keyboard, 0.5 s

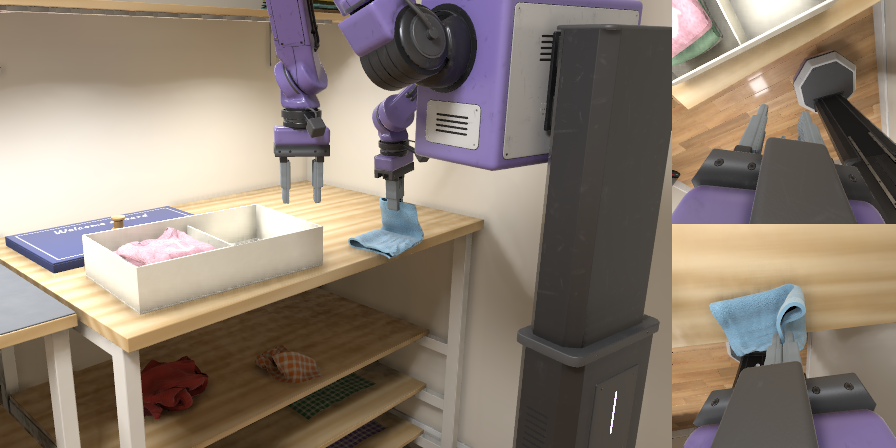R 143 363 1473, 7 99 9, 60 -11 79, 5. L -58 264 1129, 0 100 -1, 99 0 14, 45. Base. Camera 455, 0 27 96, 100 -1 0

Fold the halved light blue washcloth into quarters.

R> a22 f17 s29 i4 l3 x5
